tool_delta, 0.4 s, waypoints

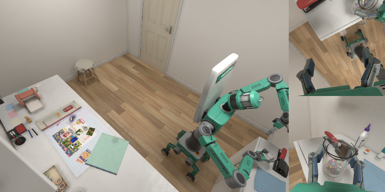R 1177 1198 463, 98 17 6, 6 0 -100, 64. L 1205 1064 647, 0 100 0, -83 0 -55, 116. Base. Camera 2104, 5 73 68, 100 -7 0

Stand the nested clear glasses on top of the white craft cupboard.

R464513520500499500487 L500501499499500500501 B500500500
